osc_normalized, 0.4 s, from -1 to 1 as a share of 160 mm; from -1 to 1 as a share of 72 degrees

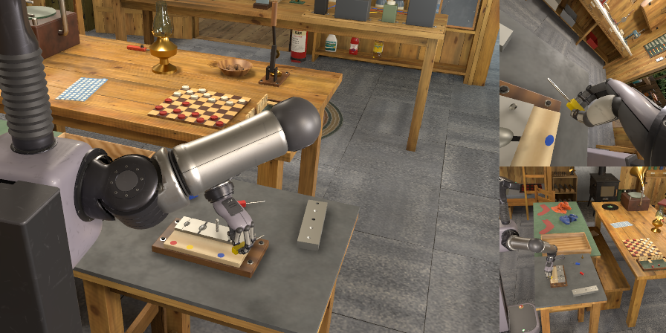R 311 -273 85, 0 0 -100, -53 -85 0, 9, tips 13 29 104, 20 51 105, 5 51 105, -8 36 46. Base. Camera -605 -501 816, 85 20 -49, 24 -97 3

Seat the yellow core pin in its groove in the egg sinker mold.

[0.186, 0.449, 0.051, 0.001, 0.002, 0.215, 1.00, 0.000, 0.000, 0.000, 0.000, 0.000, 0.000, 0.000, 0.000, 0.000, 0.000, 0.000, 0.000, 0.000, 0.000, 0.000]
